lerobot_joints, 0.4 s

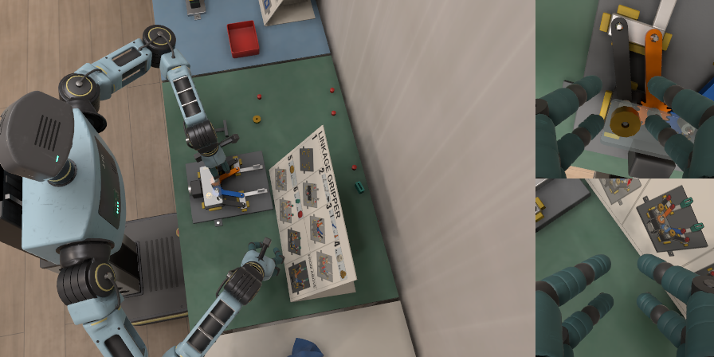R joints 22 59 -27 120 -107 68 -105, 473 -191 111, 33 46 -82, 81 -59 0, 20, tips 19 -18 131, 19 18 131, -19 18 131, -19 -18 131. L joints 70 45 -87 125 -113 89 5, 373 123 63, 7 2 -100, 27 -96 0, 35, tips 19 25 131, 19 -25 131, -19 -26 131, -19 26 131. Torso joints 704. Base. Camera 444 -463 1371, 5 36 -93, 98 -18 -2
{"right_j1.pos": 21.6, "right_j2.pos": 58.9, "right_j3.pos": -26.6, "right_j4.pos": 119.5, "right_j5.pos": -107.4, "right_j6.pos": 68.4, "right_j7.pos": -104.9, "right_grip.pos": 18, "right_thumb_x.pos": 18.7, "right_thumb_y.pos": -18.2, "right_thumb_z.pos": 130.8, "right_index_x.pos": 18.6, "right_index_y.pos": 17.7, "right_index_z.pos": 131.2, "right_middle_x.pos": -18.6, "right_middle_y.pos": 18.2, "right_middle_z.pos": 131.1, "right_ring_x.pos": -18.6, "right_ring_y.pos": -17.8, "right_ring_z.pos": 130.8, "left_j1.pos": 69.8, "left_j2.pos": 45.4, "left_j3.pos": -87.2, "left_j4.pos": 124.5, "left_j5.pos": -112.8, "left_j6.pos": 89.0, "left_j7.pos": 5.0, "left_grip.pos": 31, "left_thumb_x.pos": 18.6, "left_thumb_y.pos": 25.3, "left_thumb_z.pos": 130.7, "left_index_x.pos": 18.6, "left_index_y.pos": -25.4, "left_index_z.pos": 131.3, "left_middle_x.pos": -18.6, "left_middle_y.pos": -25.8, "left_middle_z.pos": 130.8, "left_ring_x.pos": -18.6, "left_ring_y.pos": 25.9, "left_ring_z.pos": 131.0, "t1.pos": 704.2, "forward.pos": 0.0, "left.pos": 0.0, "turn_left.pos": 0.0}

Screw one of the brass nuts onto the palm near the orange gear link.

{"right_j1.pos": 21.6, "right_j2.pos": 58.9, "right_j3.pos": -26.6, "right_j4.pos": 119.5, "right_j5.pos": -107.4, "right_j6.pos": 68.4, "right_j7.pos": -105.0, "right_grip.pos": 18, "right_thumb_x.pos": 18.7, "right_thumb_y.pos": -18.2, "right_thumb_z.pos": 130.8, "right_index_x.pos": 18.6, "right_index_y.pos": 18.0, "right_index_z.pos": 131.3, "right_middle_x.pos": -18.6, "right_middle_y.pos": 18.9, "right_middle_z.pos": 130.7, "right_ring_x.pos": -18.6, "right_ring_y.pos": -17.8, "right_ring_z.pos": 130.8, "left_j1.pos": 65.4, "left_j2.pos": 44.7, "left_j3.pos": -82.8, "left_j4.pos": 124.1, "left_j5.pos": -112.1, "left_j6.pos": 95.5, "left_j7.pos": 64.8, "left_grip.pos": 31, "left_thumb_x.pos": 18.6, "left_thumb_y.pos": 24.9, "left_thumb_z.pos": 130.8, "left_index_x.pos": 18.6, "left_index_y.pos": -25.1, "left_index_z.pos": 130.6, "left_middle_x.pos": -18.6, "left_middle_y.pos": -25.5, "left_middle_z.pos": 130.8, "left_ring_x.pos": -18.6, "left_ring_y.pos": 25.7, "left_ring_z.pos": 131.0, "t1.pos": 704.3, "forward.pos": 0.2, "left.pos": 0.0, "turn_left.pos": 0.0}
